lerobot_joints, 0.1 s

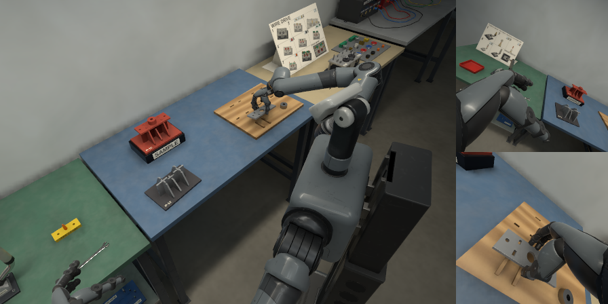R joints 101 124 -121 118 78 -42 37, 460 -537 63, -9 8 -99, 95 -31 -11, 49, tips 16 14 124, 26 79 125, 6 80 125, -13 42 57. L joints 7 64 44 76 -76 95 -158, 460 483 307, 12 -85 -51, -98 -19 9, 96, tips 17 13 122, 29 -106 123, 6 -107 125, -18 -107 121. Torso joints 616. Base. Camera 49 585 954, 34 -62 -70, -90 -44 -4
{"right_j1.pos": 100.9, "right_j2.pos": 123.8, "right_j3.pos": -121.2, "right_j4.pos": 117.8, "right_j5.pos": 78.2, "right_j6.pos": -42.0, "right_j7.pos": 37.0, "right_grip.pos": 51, "right_thumb_x.pos": 15.6, "right_thumb_y.pos": 13.5, "right_thumb_z.pos": 123.7, "right_index_x.pos": 26.5, "right_index_y.pos": 79.2, "right_index_z.pos": 124.7, "right_middle_x.pos": 5.6, "right_middle_y.pos": 79.7, "right_middle_z.pos": 124.7, "right_ring_x.pos": -13.5, "right_ring_y.pos": 42.1, "right_ring_z.pos": 56.9, "left_j1.pos": 6.7, "left_j2.pos": 63.9, "left_j3.pos": 43.9, "left_j4.pos": 76.4, "left_j5.pos": -76.1, "left_j6.pos": 95.1, "left_j7.pos": -157.7, "left_grip.pos": 100, "left_thumb_x.pos": 16.9, "left_thumb_y.pos": 12.7, "left_thumb_z.pos": 122.0, "left_index_x.pos": 29.1, "left_index_y.pos": -106.0, "left_index_z.pos": 123.5, "left_middle_x.pos": 5.6, "left_middle_y.pos": -106.9, "left_middle_z.pos": 124.6, "left_ring_x.pos": -18.0, "left_ring_y.pos": -107.0, "left_ring_z.pos": 121.0, "t1.pos": 615.9, "forward.pos": 0.0, "left.pos": 0.0, "turn_left.pos": 0.0}

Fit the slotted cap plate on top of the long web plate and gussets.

{"right_j1.pos": 102.4, "right_j2.pos": 125.2, "right_j3.pos": -116.2, "right_j4.pos": 119.4, "right_j5.pos": 80.8, "right_j6.pos": -48.1, "right_j7.pos": 36.2, "right_grip.pos": 36, "right_thumb_x.pos": 20.5, "right_thumb_y.pos": 55.4, "right_thumb_z.pos": 110.7, "right_index_x.pos": 24.5, "right_index_y.pos": 57.5, "right_index_z.pos": 119.9, "right_middle_x.pos": 5.6, "right_middle_y.pos": 56.8, "right_middle_z.pos": 117.6, "right_ring_x.pos": -13.3, "right_ring_y.pos": 41.4, "right_ring_z.pos": 57.5, "left_j1.pos": 6.7, "left_j2.pos": 63.8, "left_j3.pos": 43.9, "left_j4.pos": 76.3, "left_j5.pos": -76.1, "left_j6.pos": 95.2, "left_j7.pos": -157.8, "left_grip.pos": 100, "left_thumb_x.pos": 16.8, "left_thumb_y.pos": 12.6, "left_thumb_z.pos": 122.0, "left_index_x.pos": 29.1, "left_index_y.pos": -105.9, "left_index_z.pos": 123.5, "left_middle_x.pos": 5.6, "left_middle_y.pos": -106.9, "left_middle_z.pos": 124.6, "left_ring_x.pos": -18.0, "left_ring_y.pos": -107.0, "left_ring_z.pos": 121.0, "t1.pos": 616.0, "forward.pos": 0.0, "left.pos": 0.0, "turn_left.pos": 0.0}
